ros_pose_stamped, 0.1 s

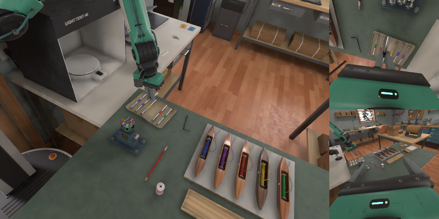R 518 -86 371, 49 85 -17, 87 -48 12, 110. L 451 510 141, 14 7 -99, -98 -13 -15, 9. Camera 766 24 697, -30 61 -73, 83 55 12
right_pose: {position: {x: 0.5180, y: -0.0864, z: 0.3715}, orientation: {x: -0.639, y: -0.423, z: -0.576, w: 0.285}}
right_gripper: {position: 0.1100}
left_pose: {position: {x: 0.4506, y: 0.5101, z: 0.1413}, orientation: {x: -0.751, y: 0.655, z: -0.031, w: 0.075}}
left_gripper: {position: 0.0090}

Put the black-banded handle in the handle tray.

right_pose: {position: {x: 0.5189, y: -0.0871, z: 0.3710}, orientation: {x: -0.639, y: -0.423, z: -0.576, w: 0.285}}
left_pose: {position: {x: 0.4425, y: 0.5446, z: 0.1009}, orientation: {x: -0.723, y: 0.677, z: 0.009, w: 0.138}}
left_gripper: {position: 0.0000}
